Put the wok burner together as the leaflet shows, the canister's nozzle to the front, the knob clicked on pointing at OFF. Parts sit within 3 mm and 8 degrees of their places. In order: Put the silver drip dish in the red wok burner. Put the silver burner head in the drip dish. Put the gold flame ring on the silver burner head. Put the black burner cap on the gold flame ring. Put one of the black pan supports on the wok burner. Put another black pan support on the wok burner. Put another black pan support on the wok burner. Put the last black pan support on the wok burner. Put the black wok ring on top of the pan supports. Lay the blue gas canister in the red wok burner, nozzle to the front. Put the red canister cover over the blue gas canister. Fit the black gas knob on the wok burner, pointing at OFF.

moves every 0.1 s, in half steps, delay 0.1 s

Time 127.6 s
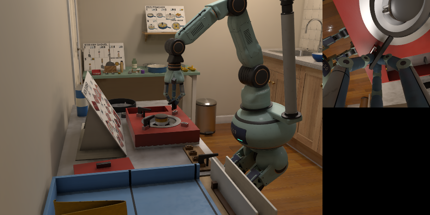C517 R516604605500600499416500554002t500488646i506505644m496505645e584496637

R499510503494502500500
R499510503494502500500
R500512500
R500512500
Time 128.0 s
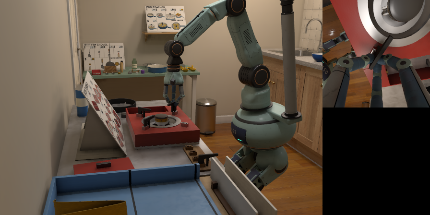C517 R516606605500600494417504556002t500488646i506505644m496505645e583496637

R500510500
R500510500
R500512500
R500512500
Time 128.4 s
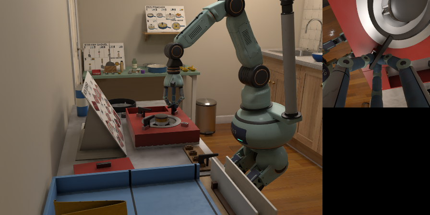C517 R516609605501600494417504556002t500488646i506505644m496505645e581497637

R500510500
R500506500
hold
R500502500
hold
Rt500518490i482488486m519487485
Rt500508496i491494495m509494494
Rt500499500i501500500m499500500
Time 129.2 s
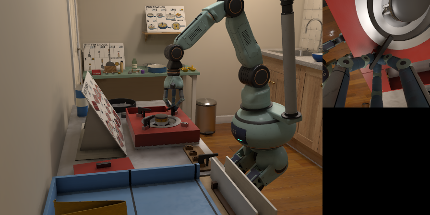C517 R516610605501600494417504556002t500488646i506505644m496505645e580497636

Rt500497500i502501500m498501500
Rt500496500i504502500m496502500
Rt500497500
hold
